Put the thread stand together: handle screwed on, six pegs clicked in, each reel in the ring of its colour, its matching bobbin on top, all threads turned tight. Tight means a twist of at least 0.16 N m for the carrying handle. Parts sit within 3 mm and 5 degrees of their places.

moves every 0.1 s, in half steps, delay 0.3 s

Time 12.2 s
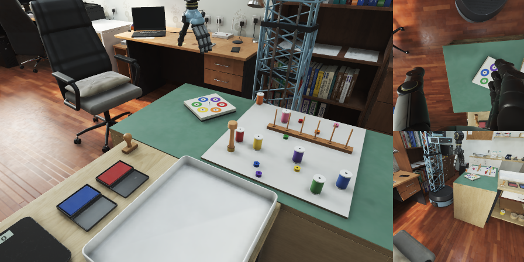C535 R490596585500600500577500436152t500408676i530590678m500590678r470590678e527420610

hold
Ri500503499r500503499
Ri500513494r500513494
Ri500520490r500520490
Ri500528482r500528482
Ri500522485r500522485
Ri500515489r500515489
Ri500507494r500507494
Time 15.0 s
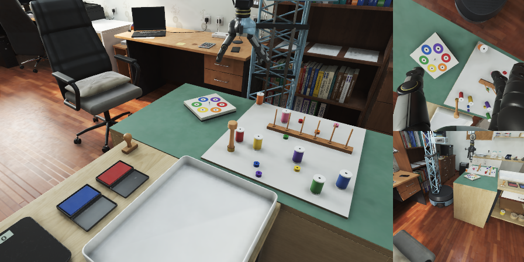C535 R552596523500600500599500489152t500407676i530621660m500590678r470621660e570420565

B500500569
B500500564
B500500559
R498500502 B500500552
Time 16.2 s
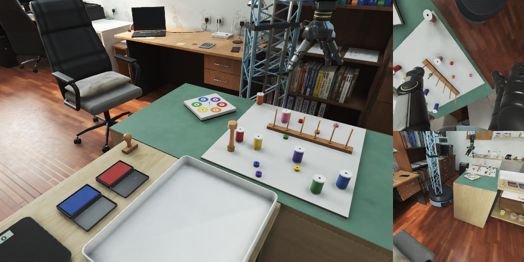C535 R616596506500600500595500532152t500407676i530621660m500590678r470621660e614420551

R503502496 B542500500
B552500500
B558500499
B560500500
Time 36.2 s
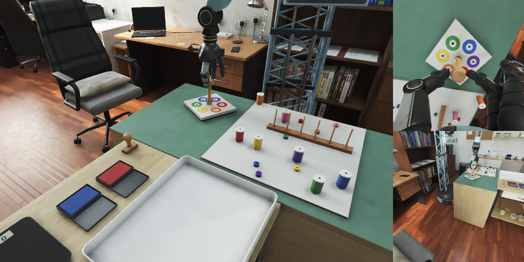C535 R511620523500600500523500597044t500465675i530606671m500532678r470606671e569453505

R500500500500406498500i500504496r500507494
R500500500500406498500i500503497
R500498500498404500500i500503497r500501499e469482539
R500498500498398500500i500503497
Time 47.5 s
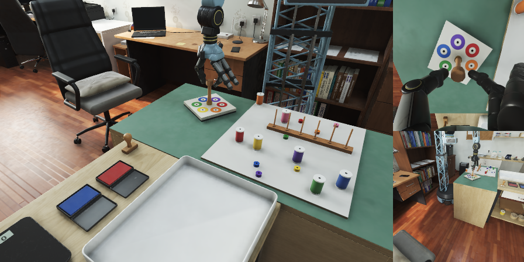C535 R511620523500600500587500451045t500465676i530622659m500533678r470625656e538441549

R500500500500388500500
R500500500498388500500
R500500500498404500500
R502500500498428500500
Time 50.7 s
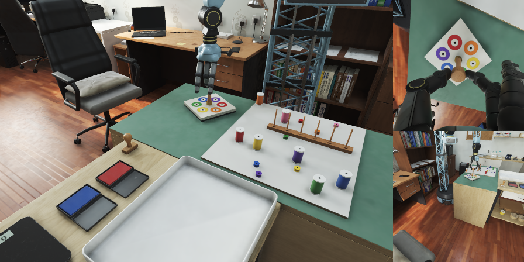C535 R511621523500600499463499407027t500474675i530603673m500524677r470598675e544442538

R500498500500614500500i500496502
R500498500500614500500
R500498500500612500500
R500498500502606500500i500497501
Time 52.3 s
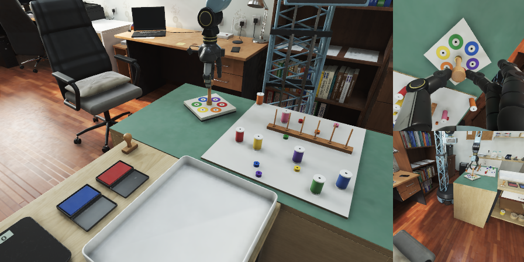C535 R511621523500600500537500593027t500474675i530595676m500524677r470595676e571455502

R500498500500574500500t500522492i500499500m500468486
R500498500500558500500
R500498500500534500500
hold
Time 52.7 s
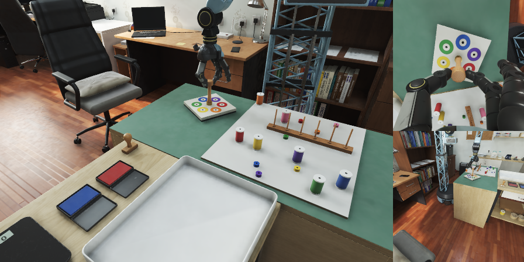C535 R511621523501600500583500555027t500474675i530595676m500524677r470595676e575459498

hold
hold
hold
hold
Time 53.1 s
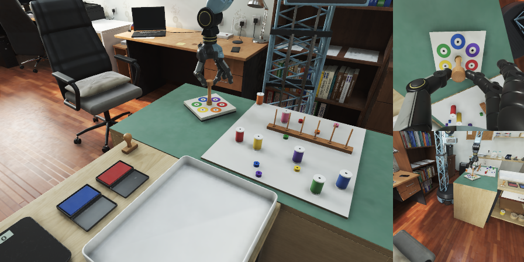C535 R511621523501600500591500542027t500474675i530594676m500524677r470595676e576460497

R500496500t500521492m500469487
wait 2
R500496500500502502500t500511497m500484495
Rt500500501m500499500
R500496500500500500500t500499500m500501500
R500498500500496500500
R500498500500476500500t500499499m500500499
R502500502500452500500i500502499m500500499r500502499
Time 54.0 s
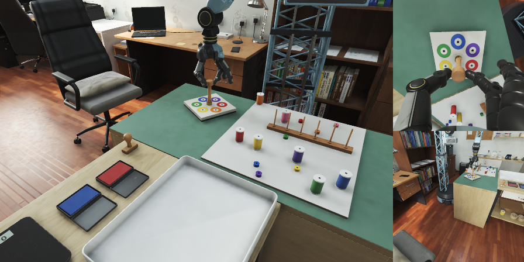C535 R511621523500600500591500542029t500473676i530594676m500525678r470595676e576460497

R502500502500432500500t500495499i500504498m500504499r500504498e467470535
R500500500500418500500t500492500i500516491m500506500r500515492
R498498500500412500500i500520489r500517491
R500498500500410500500t500496500i500517490r500516490
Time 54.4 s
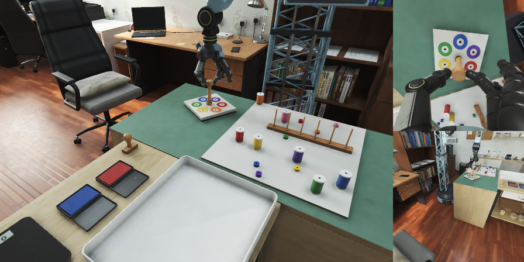C535 R511620523500600500578500562032t500471676i530595676m500527678r470595676e573456501

R502498498500410500500t500499500i500515490r500516489
R500500502500410498500i500510492r500512490
R500500500500408498500i500508494r500509493
R500500498498404500500
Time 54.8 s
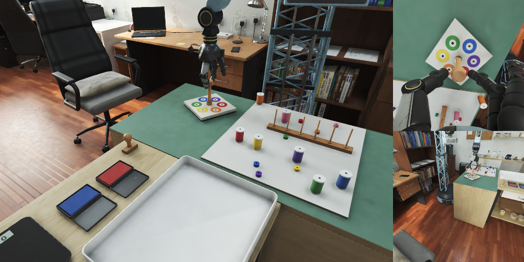C535 R511620523500600500524500597045t500465676i530614665m500532678r470613666e567451508

R500500500498402500500i500502498r500502498
R500498502500398500500
R502500500500394500500
R502500498498390498500
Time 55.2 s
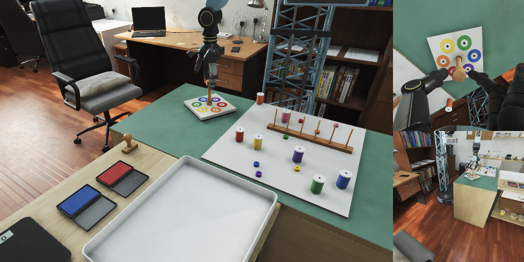C535 R511620523500600500456500590045t500465676i530625657m500532678r470625657e559447516

R500498502498388498500i500503497r500503497
R498498502500388500500i500503497r500503497
R500500500500390500500i500503497r500503497
R502500498500390500500i500503497r500503497
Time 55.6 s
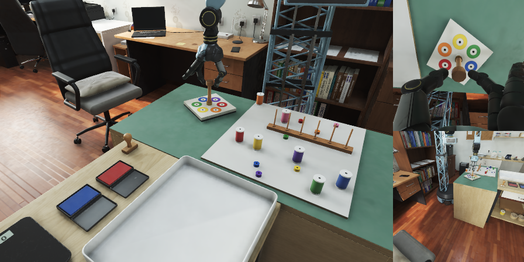C535 R511620523500600500405500531045t500465676i530620661m500532678r470620661e552443527

R500500500498390500500i500506494r500506494
R500500500498388498500
R500500500500388498500i500507494r500507494
R500500500500390500500
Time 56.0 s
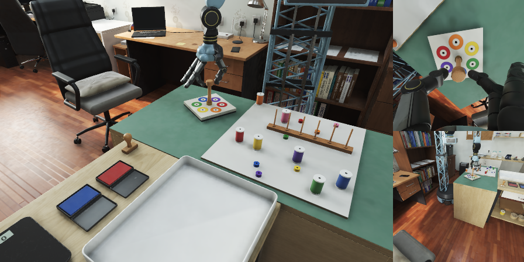C535 R511620523500600500413500450045t500465676i530618663m500532678r470618663e546442535

R502500500500390500500i500503497r500503497
R502498502500390500500i500503497r500503497
R500500500498390500500
R500500500498390500500i500505496r500505496
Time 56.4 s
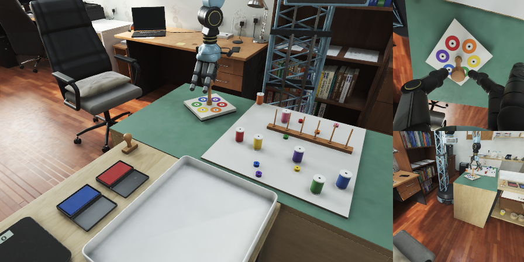C535 R511620523500600500478500402045t500465676i530623659m500532678r470623659e541441543

R500500502500388500500e480504533
R500500500500400500500
R500500498500422500500i500501499r500501499
R500500500500450500500
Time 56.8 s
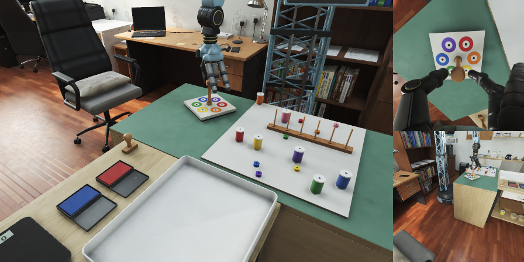C535 R511620523500600500558500418045t500465676i530623659m500532678r470623659e537442550

R500500502500478500500
R502500498
R502500498500500500500
hold
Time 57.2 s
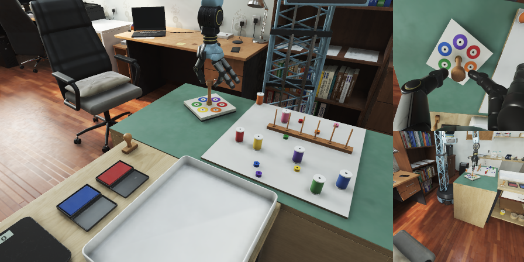C535 R511620523500600500590500455045t500465676i530625657m500532678r470625657e535442554

Rt500502500m500498500
Rt500506500m500494500
R500498500500502500500t500509500m500491500
Rt500504500m500498500
R500500500500510500500t500505499i500498502m500492498r500497502
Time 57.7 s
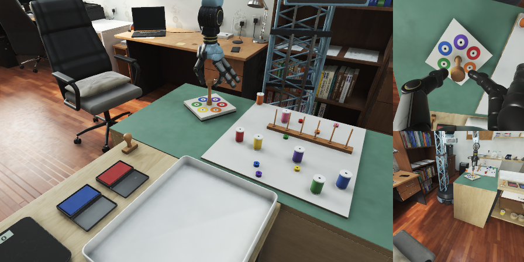C535 R511620523500600500591500458044t500465676i530625657m500532678r470625657e535442554

R500500500500530500500t500513496i500495505m500480493r500494505
R500500500500560500500t500521492i500493506m500468486r500493506
R500500500500588500500t500522492i500492507m500468486r500492506
R500498500500606500500t500523492i500492506m500467486r500492506
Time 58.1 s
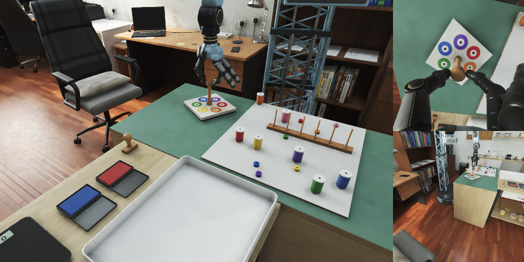C535 R511620523500600500588500452031t500471675i530624658m500525677r470623658e535442553

R500498500500612500500i500492506r500492506
R500498500500612500500i500492506r500492505
R500498500502612500500i500492505m500467485r500492505
R500500500502610500500r500492505
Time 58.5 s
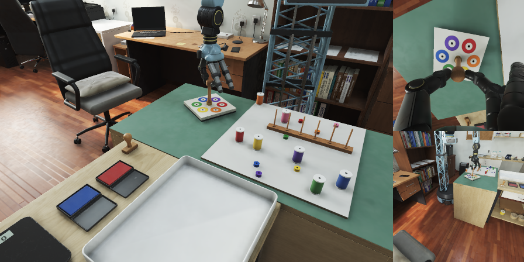C535 R511620523500600500539500408027t500473675i530615665m500523677r470614665e539441547

R500500500500610500500i500497502r500492505e526500458
R502498500500612500500i500496502r500492505
R502500500502612500500i500495503r500493503
R502500500502612500500i500497501r500496502
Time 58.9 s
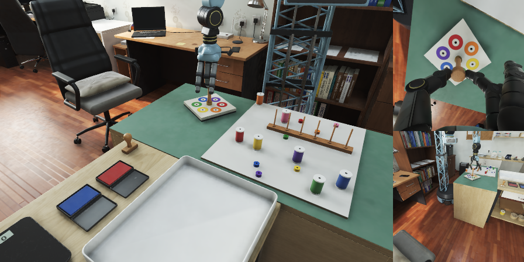C535 R511620523500600500459500409027t500473675i530606671m500523677r470605671e543441540

R502498500500610500500i500497501r500498501
R502500500500610500500i500497501r500497501
R500500500502612500500i500495502r500497501
R500498500502612500500i500495502
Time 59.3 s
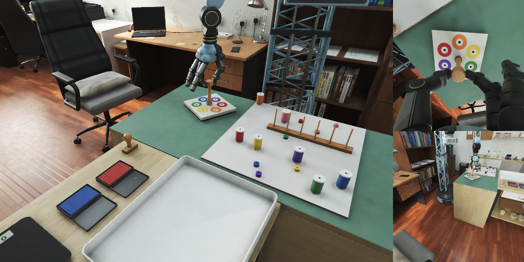C535 R511620523500600500405500470027t500473675i530602673m500523677r470597675e549442531

R500500500500610500500
R500500500500608500500
R500498500500606500500
R500498498500602500500
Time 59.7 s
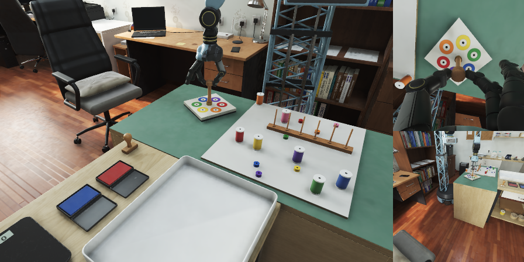C535 R511621523500600500413500550027t500473675i530597675m500523677r470594676e556445521

R500500500500598500500
R500498500500594500500
R500498498502590500500
R500498500502590500500
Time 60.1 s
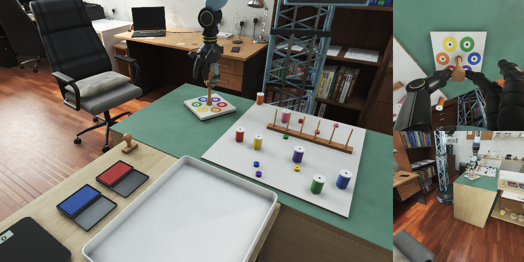C535 R511621523500600500465500594027t500474675i530596676m500523677r470594676e561448514

R500498500500586500500
R500498500500576500500
R500498500500564500500
R500498500500546500500
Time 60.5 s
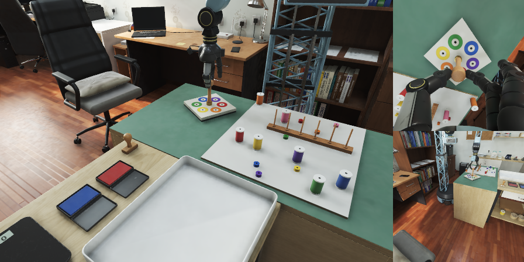C535 R511621523500600500540500592027t500474675i530596676m500523677r470594676e569453505

R500498500500534500500
R500498500500528500500e512508488
R500498500500528500500
R500498500500528502500
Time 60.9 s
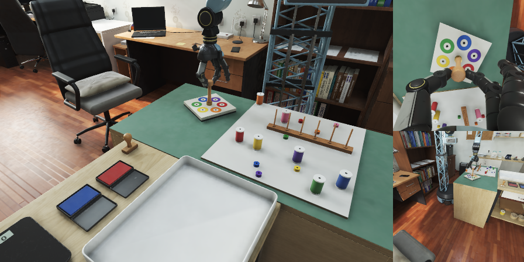C535 R511621523500600500572500569027t500474675i530596676m500523677r470594676e571455502

R500498500500528502500
R500498500500528500500
R498498500500530500500
R498498500500530500500
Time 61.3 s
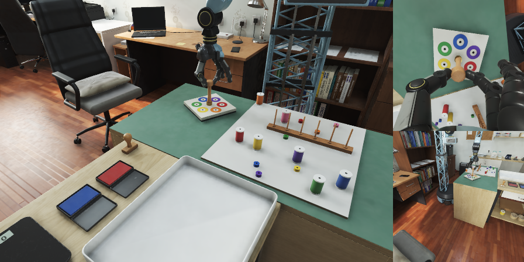C535 R511621523500600500585500552027t500474675i530596676m500523677r470594676e573457500

R500498500500526500500
R500498500500518500500
R500500500500498500500
hold
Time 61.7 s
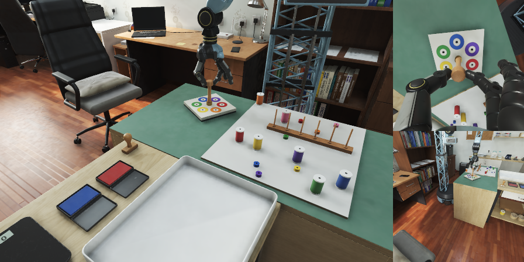C535 R511621523500600500595500531027t500474675i530596676m500523677r470594676e574458499

hold
hold
hold
R500500500500508500500
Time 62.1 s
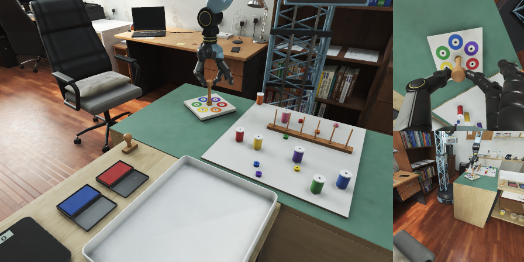C535 R511621523500600500595500530027t500474675i530596676m500523677r470594676e574458499

R500500500500516502500
R500500500500516502500
R500500500500514500500
hold
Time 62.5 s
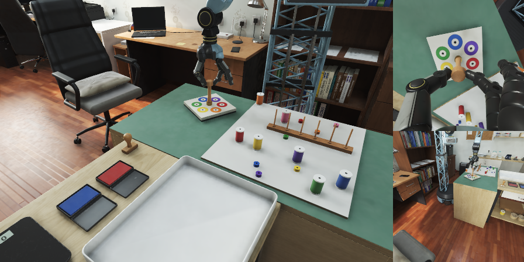C535 R511621523500600500597500524027t500474675i530596676m500523677r470594676e574458499

hold
hold
hold
hold
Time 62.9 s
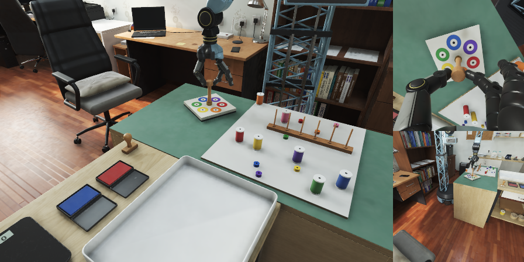C535 R511621523500600500598500519027t500474675i530596676m500523677r470594676e575459498

hold
R500502500
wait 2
Rt500511496m500482494
R500500500500504500500t500500499m500499500
Rt500499500m500501500
hold
R500500500500500500500t500499500
R500496500m500500499
R500486500t500496500m500503500
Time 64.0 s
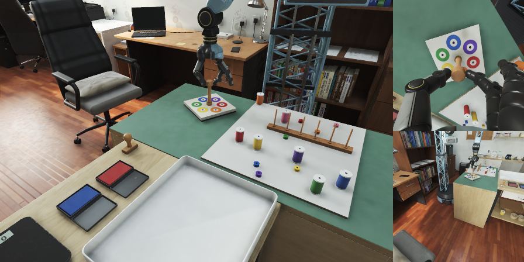C535 R511621523500600500598500518031t500472675i530596676m500526678r470594676e575459498

R502470498t500496500m500503500
R509442493500498500500t500498500m500503500
R523422484500492500500t500499500i500512494r500513494e553442499
R551436462500478500500t500499500i500520489m500502500r500517491
R581466441502462498500i500520488r500517490
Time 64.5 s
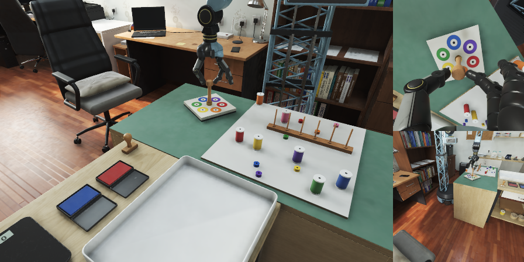C535 R511616523500600500598500518037t500468675i530596676m500528677r470594676e578453499

R596496429503450496500i500516489r500514490
R598514426503440494500i500511491r500514489
R598522428503434494500m500501501r500511491
R598520426503430494500i500503497r500508494
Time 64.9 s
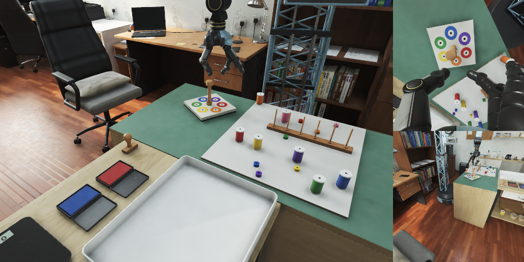C535 R521605516500600500594500533039t500468675i530613667m500530677r470609669e589445498

R598520426503428496500i500504496
R598522426505430497500e573506478
R598522428505434497500e579512475
R598524430504438499500
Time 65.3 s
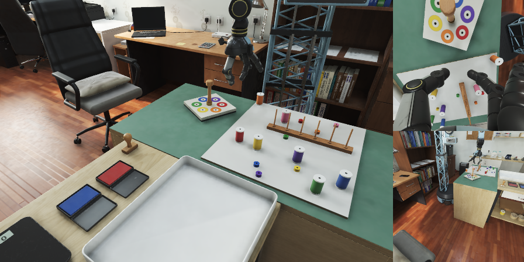C535 R545609499503600504563495577041t500467675i530620661m500531678r470624657e605442493

R593526433502446498500
R582528439502458498500
R563530454500474500500
R544534467500486500500
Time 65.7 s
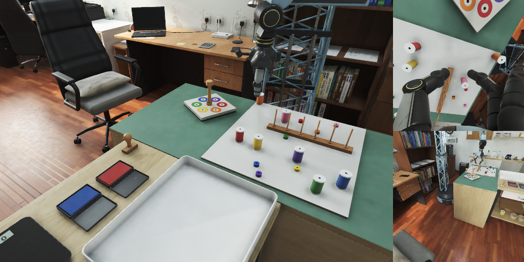C535 R566614484501600508520492598041t500467675i530621661m500531678r470625657e622445489

R521530483500494500500
R507524495
hold
hold
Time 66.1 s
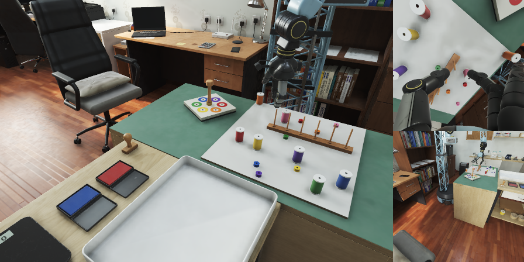C535 R578621475500600509502491600041t500467675i530621661m500531678r470625657e629451485

hold
hold
hold
hold
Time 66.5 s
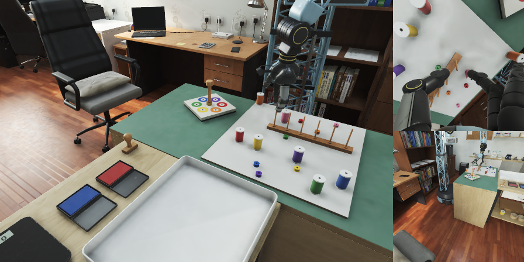C535 R578623474500600509502491600041t500467675i530621661m500531678r470625657e629452485

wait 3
R502512500t500503501i500504496m500496500
R502526498t500504501m500494500
R502538498t500504500
R502540500t500506500m500494500
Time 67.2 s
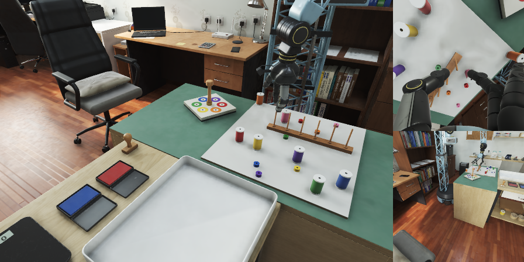C535 R578623474500600509502491600041t500467675i530621661m500531678r470625657e628452485

R502530500t500506500m500494500
R500518500m500494500
R500508498t500505500m500494500
Rt500506500m500494500
